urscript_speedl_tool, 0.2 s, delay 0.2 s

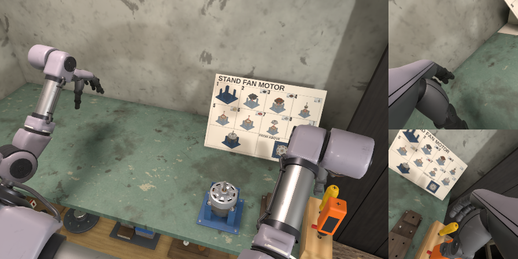R 315 528 444, 7 100 0, 43 -3 90, 53, tips 15 13 124, 24 80 125, 5 81 125, -14 81 122, -35 81 110. L -374 574 856, 0 100 0, -44 0 -90, 96, tips 15 12 123, 26 -105 124, 5 -106 125, -16 -106 122, -40 -102 103. Base. Camera 810, 1 64 77, 100 -2 0

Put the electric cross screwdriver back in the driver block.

speedl(in_tool([0.015, -0.001, -0.002, 0.00, 0.00, 0.00]), a=5) # right
rq_move(114) # right
set_thumb([0.000, 0.000, 0.000]) # right
set_index([0.000, 0.000, 0.000]) # right
set_middle([0.000, 0.000, 0.000]) # right
set_ring([0.000, 0.000, 0.000]) # right
set_little([0.000, 0.000, 0.000]) # right
speedl(in_tool([0.000, 0.000, 0.000, 0.00, 0.00, 0.00]), a=5) # left
rq_move(0) # left
set_thumb([0.000, 0.000, 0.000]) # left
set_index([0.000, 0.000, 0.000]) # left
set_middle([0.000, 0.000, 0.000]) # left
set_ring([0.000, 0.000, 0.000]) # left
set_little([0.000, 0.000, 0.000]) # left
set_base([0.000, 0.000, 0.00])
